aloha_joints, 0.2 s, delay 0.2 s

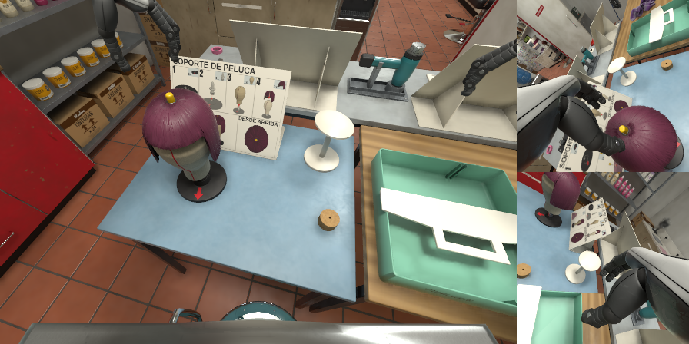R joints 103 81 -73 95 110 -79 -26, 465 -414 387, 0 1 -100, 74 67 1, 68, tips 15 5 124, 21 88 125, 4 88 125. L joints 99 45 -61 87 101 -85 -17, 532 197 422, 0 1 -100, -47 88 1, 70, tips 15 -4 125, 21 -89 126, 4 -89 125. Torso joints 299. Base. Head 0 54. Camera 145 0 605, 59 0 -81, 0 -100 0
[1.733, 0.783, -1.066, 1.514, 1.766, -1.486, -0.304, 0.73, 0.015, -0.004, 0.125, 0.021, -0.089, 0.126, 0.004, -0.089, 0.125, 1.801, 1.411, -1.272, 1.650, 1.920, -1.376, -0.455, 0.70, 0.015, 0.005, 0.124, 0.021, 0.088, 0.125, 0.004, 0.088, 0.125, 0.299, 0.000, 0.000, 0.000, 0.002, 0.938]

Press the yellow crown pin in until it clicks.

[1.743, 0.779, -1.063, 1.508, 1.771, -1.497, -0.301, 0.73, 0.015, -0.005, 0.125, 0.021, -0.089, 0.125, 0.004, -0.088, 0.126, 1.800, 1.411, -1.272, 1.650, 1.920, -1.376, -0.455, 0.71, 0.015, 0.006, 0.124, 0.021, 0.088, 0.125, 0.004, 0.088, 0.125, 0.299, 0.000, 0.000, 0.000, 0.002, 0.938]
